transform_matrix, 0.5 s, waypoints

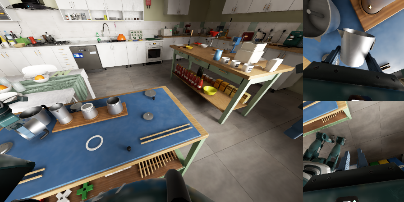R 331 -317 1093, -1 1 -100, 44 -90 -1, 25. L 280 649 903, 3 -2 -100, -25 -97 1, 74. Base. Head 11 39. Camera 114 16 1311, 77 15 -62, 19 -98 0
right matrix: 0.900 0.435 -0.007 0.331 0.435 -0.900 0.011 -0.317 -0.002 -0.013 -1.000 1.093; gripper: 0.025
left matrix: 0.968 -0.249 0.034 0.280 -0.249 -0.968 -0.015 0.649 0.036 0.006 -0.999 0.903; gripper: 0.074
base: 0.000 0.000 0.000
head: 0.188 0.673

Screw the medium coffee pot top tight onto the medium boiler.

right matrix: 0.900 0.435 -0.007 0.331 0.435 -0.900 0.011 -0.317 -0.001 -0.013 -1.000 1.093
left matrix: 0.964 -0.265 0.037 0.282 -0.264 -0.964 -0.014 0.644 0.039 0.004 -0.999 1.020; gripper: 0.064
